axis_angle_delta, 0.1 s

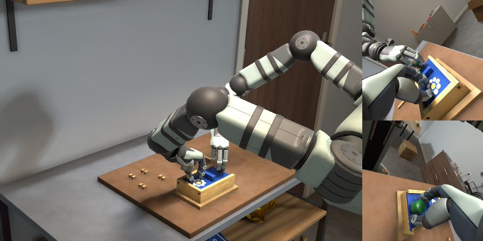R 482 -56 89, 1 1 -100, -52 86 0, 32, tips 13 17 104, 20 62 105, 6 62 106, -8 34 55. L 508 44 78, -4 -20 -98, 19 96 -21, 14, tips 13 -26 105, 20 -53 105, 6 -52 105, -8 -34 55. Base. Camera -125 1116 771, 50 -78 -38, -83 -56 4

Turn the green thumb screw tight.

right position: -0.1 0.1 -0.1; rotation: -0.02 0.00 1.00 26.5; gripper: 3.2; thumb: 0.0 0.0 0.0; index: 0.0 0.0 0.0; middle: 0.0 -0.1 0.0; ring: 0.0 0.0 0.0
left position: 0.0 0.0 -0.3; rotation: -0.69 0.71 0.11 0.2; gripper: 1.7; thumb: -0.2 0.3 0.1; index: 0.0 0.0 0.0; middle: 0.0 0.0 0.0; ring: 0.0 0.0 0.0
base: 0.0 0.0 0.0
